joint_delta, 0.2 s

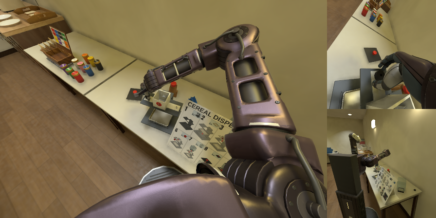R joints 103 26 -124 107 50 -50 89, 528 -31 180, 0 0 -100, 97 23 0, 38, tips 13 14 104, 20 64 105, 5 64 105, -8 34 55, -18 33 50. Torso joints 687. Base. Camera 120 -20 636, 54 -14 -83, -25 -97 0

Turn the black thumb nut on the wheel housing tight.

R500502499501499500500497t500506500i500494500m500494500r500500500l501500499 B500500500
